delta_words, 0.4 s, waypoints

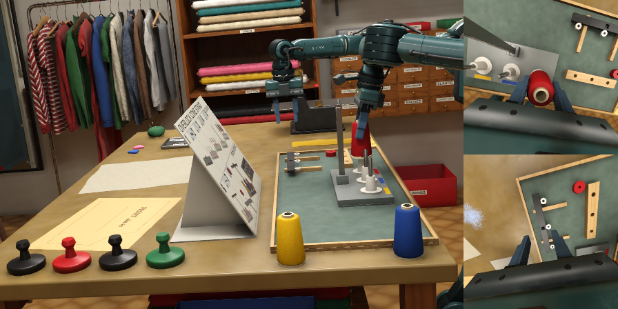R 138 322 1709, 1 100 1, 100 -1 -9, 42. L 310 338 1495, -25 97 2, 10 1 100, 45. Base. Camera 476, -2 24 97, 100 10 0

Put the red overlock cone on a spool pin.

R right 0 L down 38 tipaway 0 close 4 B500500500
